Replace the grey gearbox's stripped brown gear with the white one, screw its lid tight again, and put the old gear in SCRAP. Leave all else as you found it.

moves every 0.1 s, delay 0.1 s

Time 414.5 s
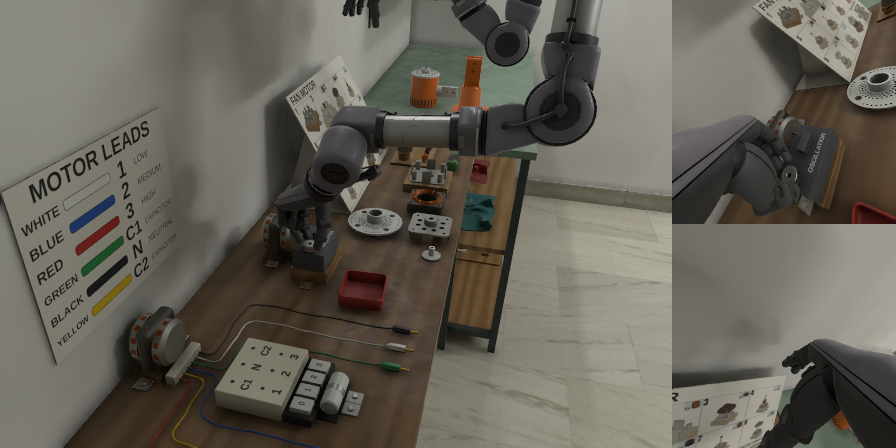C530 R514559605487599503448491585096t515488623i526605624m505606625r484606622l460602603e594568574 L488634470499600498543498410028t515475624i522431625m505432625r489460566l473463560e571563443

L499498500501561498500
L500499500500561498500
L500499501500560498500
L500501501500561498500
L500502502500560498500
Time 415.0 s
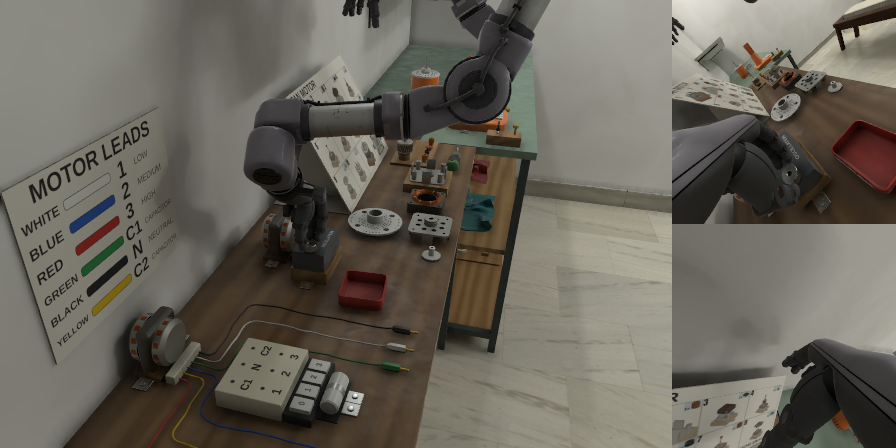C530 R514559605487599503448491585096t515488623i526605624m505606625r484606622l460602603e594568574 L487634470498600500441498419028t515475624i522431625m505432625r489460566l473463560e543558460

L501503502500549498500
L502503501499535498500
L502502500499519499500
L500501501499508499500
hold
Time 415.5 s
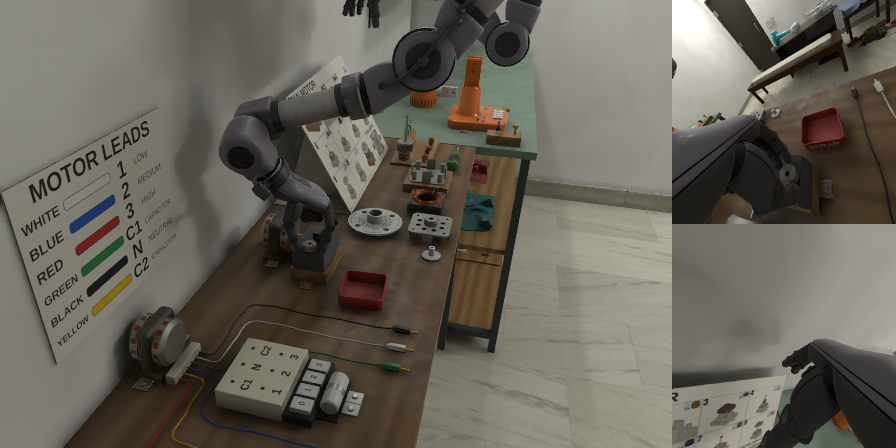C530 R514559606487599503448491585096t515488623i526605624m505606625r484606622l460602603e594568574 L487635470499600501404499472028t515475624i522431625m505432625r489460566l473463560e533553474

L500500500
Li500501500
Lt500497501i500505500m500504501
hold
Lt500496500i499505500m500505500
